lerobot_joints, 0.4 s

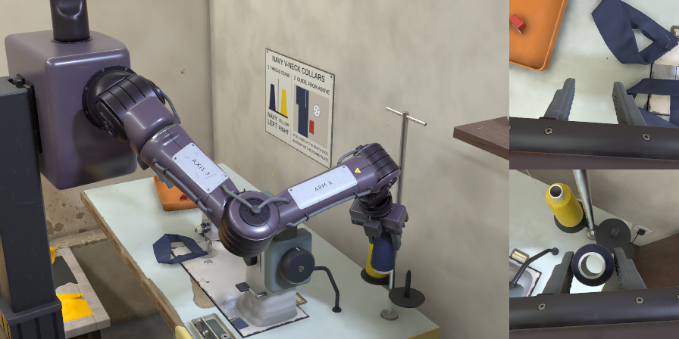R joints 25 52 -13 83 -71 -25 59, 581 -378 1006, 46 20 -87, 41 -91 1, 46. L joints -18 37 19 105 -65 -42 61, 430 392 916, 42 -5 -91, -10 -100 1, 45. Torso joints 861. Base. Camera -397 -1333 1724, 51 77 -38, 83 -56 -1
{"right_j1.pos": 25.0, "right_j2.pos": 51.8, "right_j3.pos": -12.7, "right_j4.pos": 83.1, "right_j5.pos": -71.0, "right_j6.pos": -24.6, "right_j7.pos": 59.1, "right_grip.pos": 42, "left_j1.pos": -17.9, "left_j2.pos": 36.7, "left_j3.pos": 19.4, "left_j4.pos": 105.4, "left_j5.pos": -64.6, "left_j6.pos": -41.7, "left_j7.pos": 60.6, "left_grip.pos": 41, "t1.pos": 861.2, "forward.pos": 0.0, "left.pos": 0.0, "turn_left.pos": 0.0}

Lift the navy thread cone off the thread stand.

{"right_j1.pos": 7.8, "right_j2.pos": 51.1, "right_j3.pos": -9.5, "right_j4.pos": 89.6, "right_j5.pos": -56.9, "right_j6.pos": -26.9, "right_j7.pos": 58.3, "right_grip.pos": 33, "left_j1.pos": -17.5, "left_j2.pos": 36.7, "left_j3.pos": 19.0, "left_j4.pos": 105.0, "left_j5.pos": -64.4, "left_j6.pos": -41.8, "left_j7.pos": 60.5, "left_grip.pos": 41, "t1.pos": 861.9, "forward.pos": -0.2, "left.pos": 0.1, "turn_left.pos": 0.0}
